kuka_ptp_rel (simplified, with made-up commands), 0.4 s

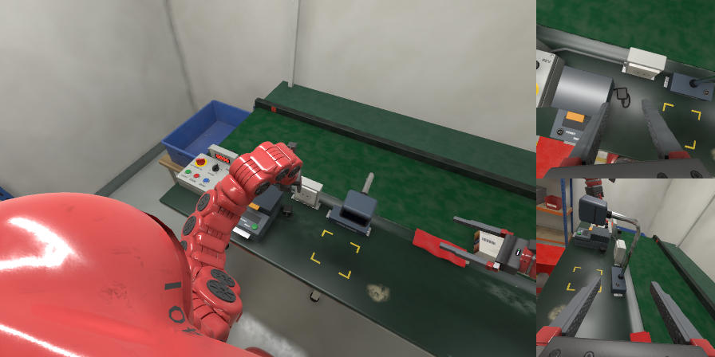R joints 37 29 -1 -5 61 -32 45, 672 -236 265, 25 89 -38, 96 -18 22, 80. L joints -7 9 28 28 54 -37 -138, 629 229 213, 37 5 -93, 33 -94 8, 52. Torso joints 762. Camera 152 37 875, 56 32 -77, 50 -87 0

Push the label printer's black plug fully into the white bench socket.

R: PTP_REL {A1 -0.03, A2 0.00, A3 -0.03, A4 0.02, A5 0.05, A6 0.02, A7 0.10}
L: PTP_REL {A1 -0.28, A2 0.04, A3 0.38, A4 -0.09, A5 0.60, A6 0.09, A7 0.08}
SET_torso({t1 -35.4})
